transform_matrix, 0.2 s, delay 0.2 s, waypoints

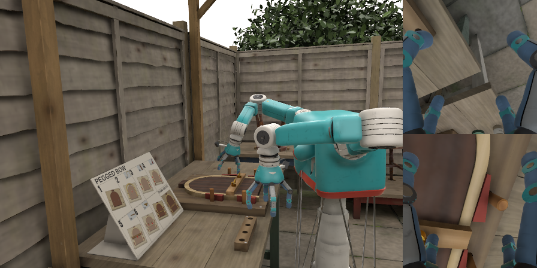R 431 -326 122, 26 -23 -94, -69 -73 -1, 126, tips 0 -72 123, 73 0 123, 0 73 123, -71 0 124. L 350 407 184, 0 -1 -100, -100 0 0, 102, tips 0 58 123, 57 0 123, 0 -58 123, -58 0 123. Base. Camera 522 1351 557, 3 -99 -15, -100 -2 -4
right matrix: 0.680 -0.686 0.258 0.431 -0.648 -0.727 -0.228 -0.326 0.345 -0.012 -0.939 0.122; gripper: 0.126; thumb: 0.000 -0.072 0.123; index: 0.073 0.000 0.123; middle: 0.000 0.073 0.123; ring: -0.071 0.000 0.124
left matrix: -0.001 -1.000 0.002 0.350 -1.000 0.001 -0.006 0.407 0.006 -0.002 -1.000 0.184; gripper: 0.102; thumb: 0.000 0.058 0.123; index: 0.057 0.000 0.123; middle: 0.000 -0.058 0.123; ring: -0.058 0.000 0.123
base: 0.000 0.000 0.000

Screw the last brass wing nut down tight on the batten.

right matrix: 0.733 -0.623 0.274 0.410 -0.585 -0.782 -0.213 -0.296 0.347 -0.004 -0.938 0.122; middle: 0.000 0.073 0.124; ring: -0.070 0.000 0.125
left index: 0.058 0.000 0.123
